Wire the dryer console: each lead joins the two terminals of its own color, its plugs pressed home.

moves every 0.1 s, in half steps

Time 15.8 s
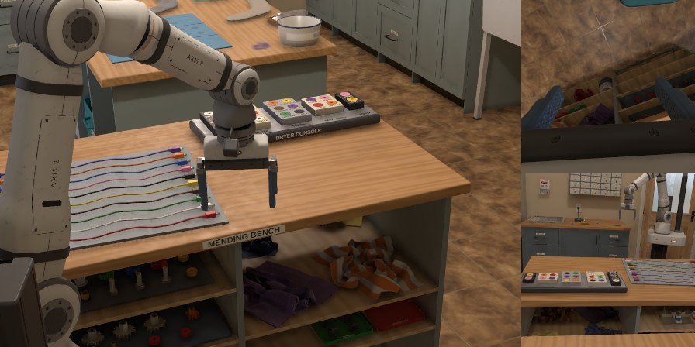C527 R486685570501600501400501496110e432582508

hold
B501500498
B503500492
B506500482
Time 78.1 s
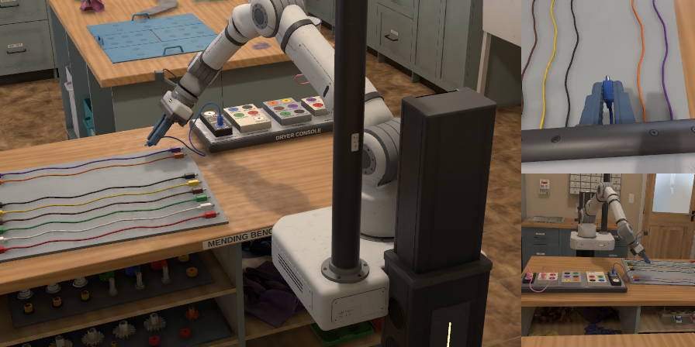C527 R423720731443578474458500591011e505627682

R525422543526430457500
R526424545533430461500
R533436550537428468500
R544452560540428473500
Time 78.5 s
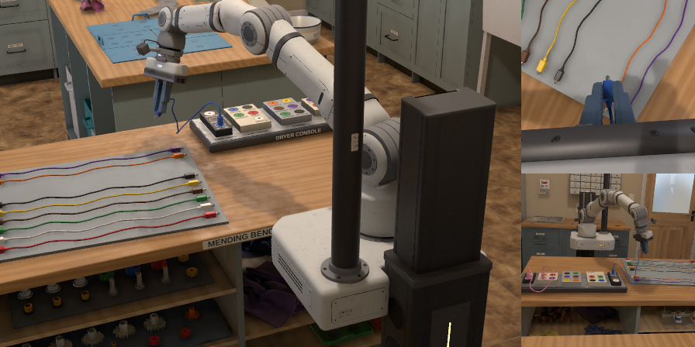C527 R429703741483595476418500558011e498638684

R559472575543428478500
R568486583547428485500
R576492588548426491500
R582496591549426497500
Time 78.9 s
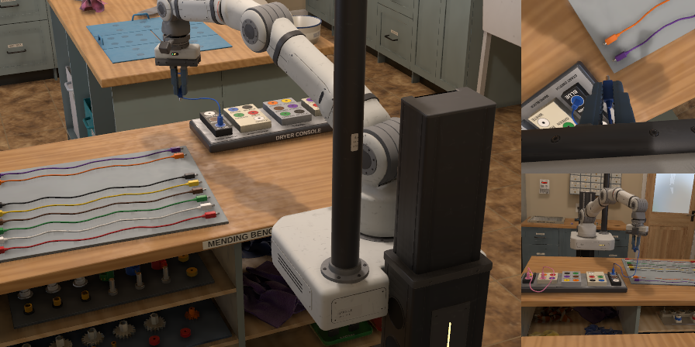C527 R443699759500600506400500508011e501633683

R585500592549428505500
R584504588547430510500
R580510581540436514500
R578518576534444515500
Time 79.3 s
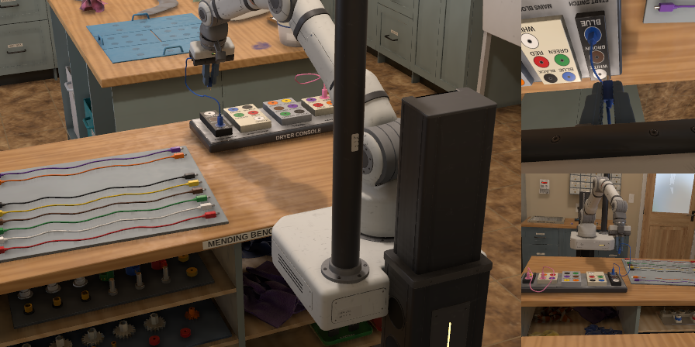C527 R461699778483592536409500458011e516617681

R566524568527456515500
R555526556520466514500
R539524540513478511500
R526516525508488507500
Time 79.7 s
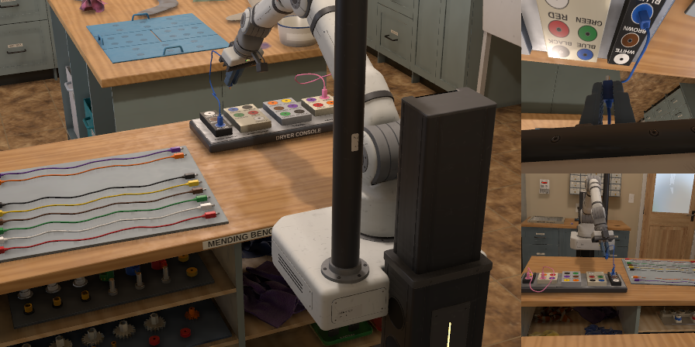C527 R473704791464583543423500436011e526618687

R513506511504494502500
hold
hold
hold
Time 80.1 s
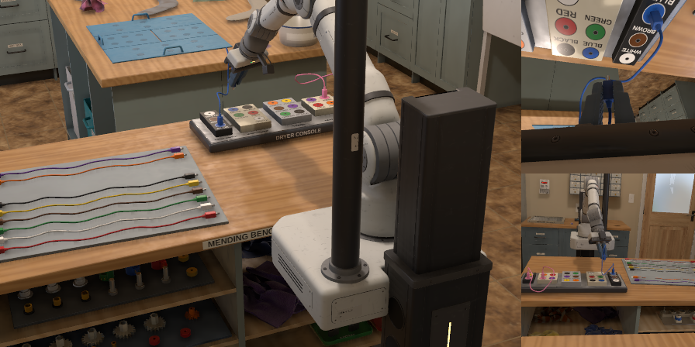C527 R475705793462582543425500434011e528619688

hold
hold
hold
hold
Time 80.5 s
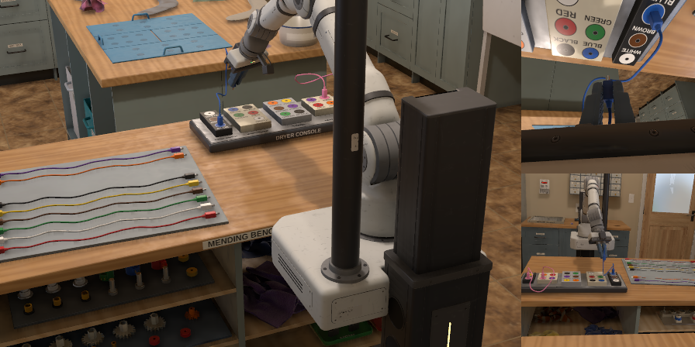C527 R475705793462582543425500434011e528619688

hold
R499508507
R499518519
R498532533
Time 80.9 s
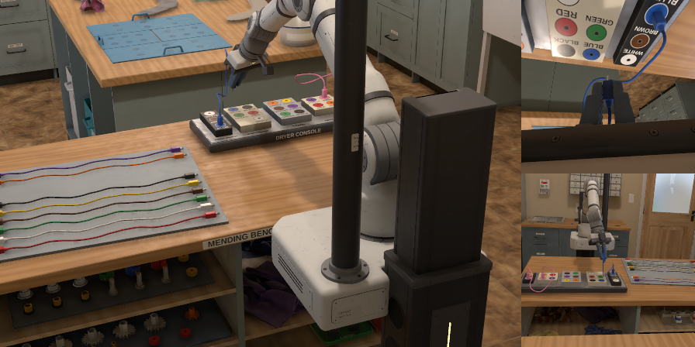C527 R475707794462582543425500434011e527621690

R495540544
R493546545
R495546540
R497542527
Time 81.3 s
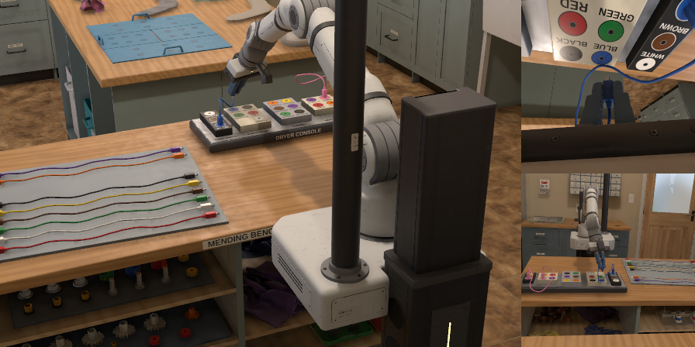C527 R474717804462582543425500434011e526634698

R499536514
R500526504
R500518500
R500512500
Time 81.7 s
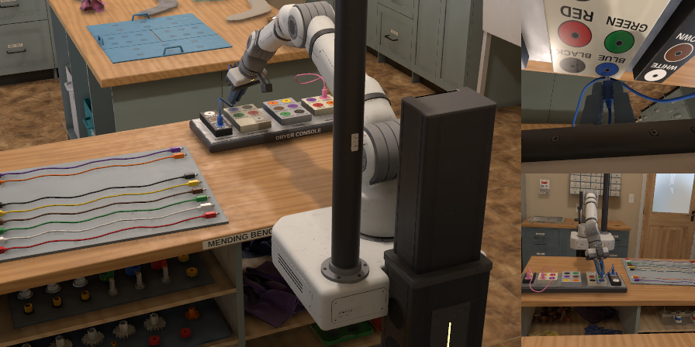C527 R474723806462582543425500434011e525639700

R500510500
R500510500
R502512499
R502514499
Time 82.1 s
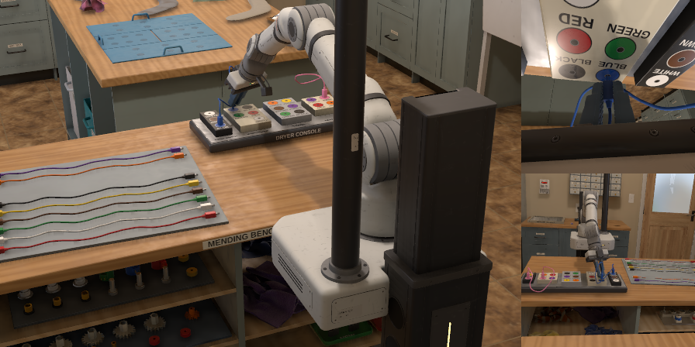C527 R474725806462582543425500434011e525640700

R501520497
R499524498
R500530500
R500534500
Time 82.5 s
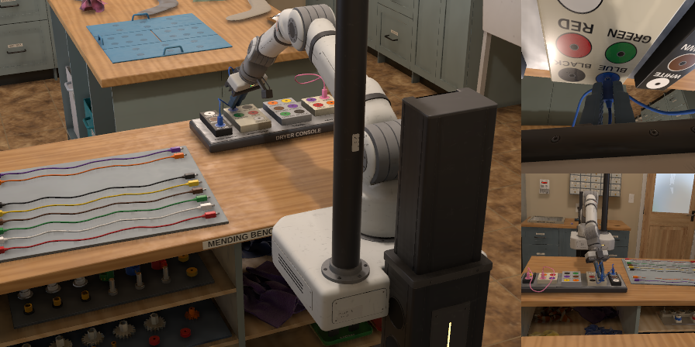C527 R474726806462581544425500434011e525641701

R500536500
R500530500
R500528500
R500522500
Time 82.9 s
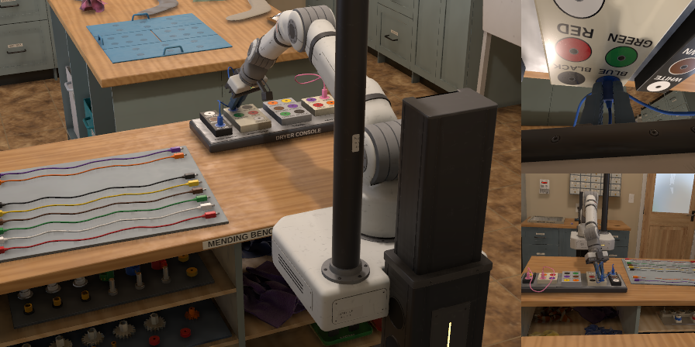C527 R474727806461581545425501434011e525641701

R500512500
R500506500
R500498500
hold
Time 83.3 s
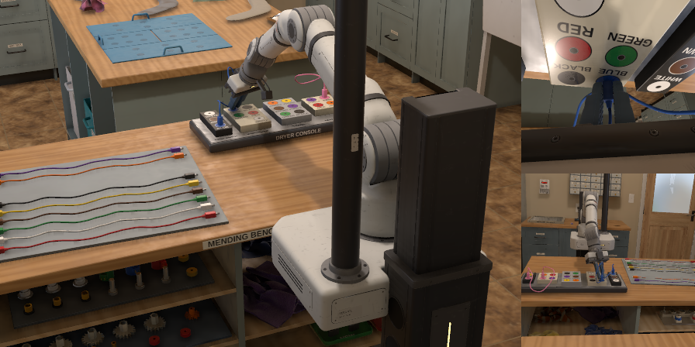C527 R474727806462582543425500434011e525641701

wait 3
R500496500
hold
hold
R500496500500500500515
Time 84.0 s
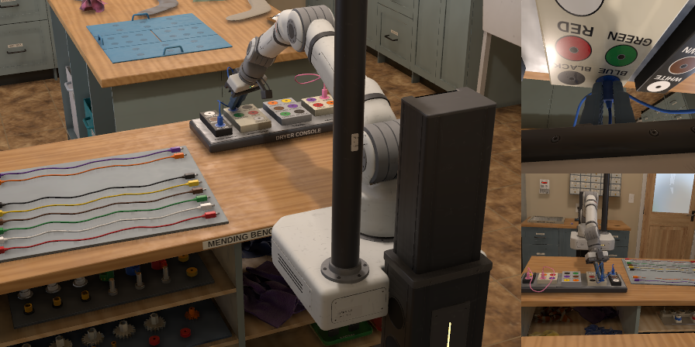C527 R474727806463582543425500434011e525641701

hold
hold
hold
hold
hold
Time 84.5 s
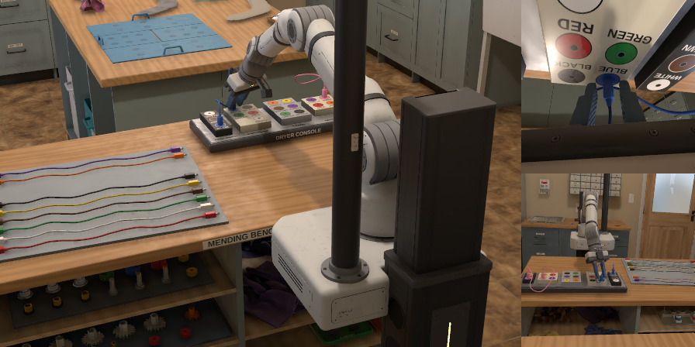C527 R474727806463582543425500434026e525641701

R502496496
R504492495
R507478492499498498500
R507460484
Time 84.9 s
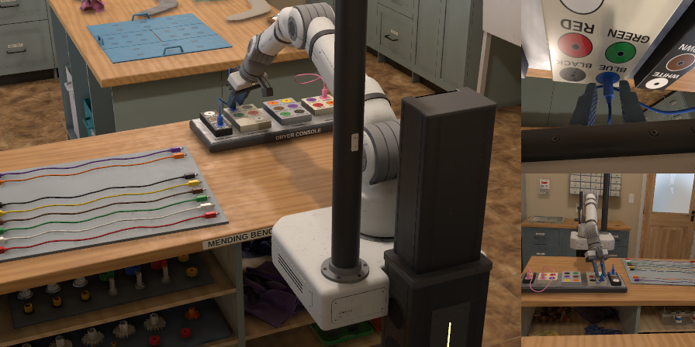C527 R474725805463582542425500434026e525639700

R509440476495494496500
R508426466492486493500
R497426454488478486500
R480434440482468480500
